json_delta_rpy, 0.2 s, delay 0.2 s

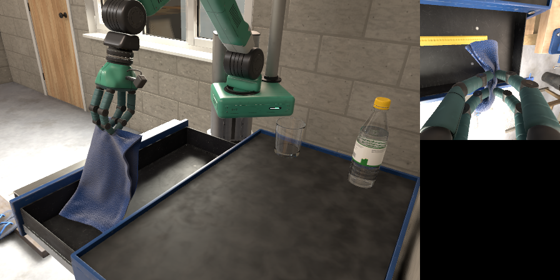R 495 -423 246, 18 -19 -97, 68 -69 26, 1, tips 18 0 146, 18 17 147, -18 13 147, -18 -5 147. Camera 1226 -297 572, -88 13 -45, 14 99 2

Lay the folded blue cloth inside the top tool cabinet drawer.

{"arm": {"position": {"x": -18.7, "y": 19.2, "z": -26.6}, "rotation": {"roll": 1.4, "pitch": 1.4, "yaw": 0.0}, "grip": 0.00}}
